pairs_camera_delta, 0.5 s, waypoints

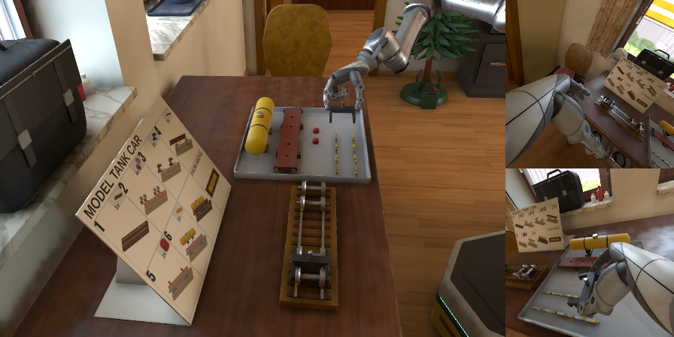R 258 -180 1263, -8 97 -21, -98 -4 19, 45, tips 12 9 134, 16 91 136, 7 49 68, -11 47 60. L 454 33 635, -44 9 89, 75 -50 43, 104, tips 9 10 133, 25 -112 135, 6 -113 135, -11 -113 131. Base. Camera 707, -5 -81 -58

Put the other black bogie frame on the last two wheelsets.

R: position x=-66 y=+103 z=-144 rotation rx=+0.1 ry=+0.0 rz=+0.2 grip=-16 thumb thumb_x=+1 thumb_y=+22 thumb_z=-2 index index_x=+2 index_y=-22 index_z=-2 middle middle_x=+0 middle_y=-1 middle_z=+0 ring ring_x=+0 ring_y=-1 ring_z=+0 | L: position x=+0 y=+0 z=+0 rotation rx=+0.1 ry=+0.0 rz=+0.1 | base forward=+0 left=+0 turn_left=+0.0
